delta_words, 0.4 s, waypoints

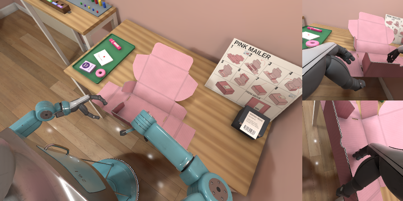R -5 720 212, 13 95 -29, -2 30 95, 96, tips 16 -8 123, 21 105 125, 4 106 125. L -228 692 297, 77 59 -24, -32 4 -95, 62, tips 15 -9 124, 21 -86 126, 4 -86 125. Base. Camera 1553, 2 89 45, 100 -2 0

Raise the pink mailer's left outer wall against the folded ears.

R right 1 down 6 near 4 tipnear 1t500501500i500501499m501501502 L left 15 down 17 near 20 tipnear 2 ccw 14 tipright 10 open 1t500500500i500501499m500500500 B500500500
